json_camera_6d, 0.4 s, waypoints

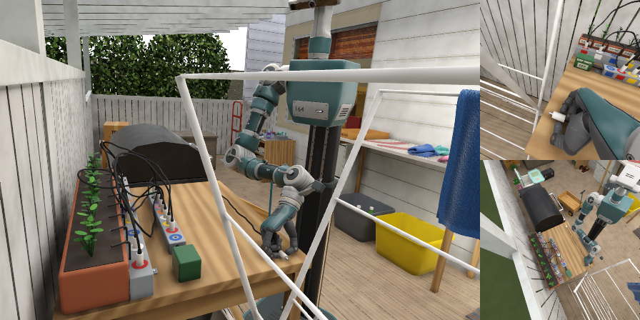R 110 254 756, 14 98 -15, -90 6 -43, 10, tips 18 29 106, 18 65 108, 6 44 74, -10 40 66, -21 39 60. Base. Camera 421, 6 -97 -25
{"arm": {"position": [0.110, 0.254, 0.756], "rotation": [0.411, -0.194, -0.891, -0.901, 0.061, -0.429], "gripper": 0.010, "thumb": [0.018, 0.029, 0.106], "index": [0.018, 0.065, 0.108], "middle": [0.006, 0.044, 0.074], "ring": [-0.010, 0.040, 0.066], "little": [-0.021, 0.039, 0.060]}, "base": [0.000, 0.000, 0.000]}

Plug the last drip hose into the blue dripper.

{"arm": {"position": [0.110, 0.254, 0.757], "rotation": [0.411, -0.191, -0.891, -0.901, 0.064, -0.429], "gripper": 0.002, "thumb": [0.018, 0.034, 0.106], "index": [0.018, 0.058, 0.108], "middle": [0.006, 0.044, 0.075], "ring": [-0.010, 0.041, 0.066], "little": [-0.021, 0.039, 0.060]}, "base": [0.000, 0.000, 0.000]}
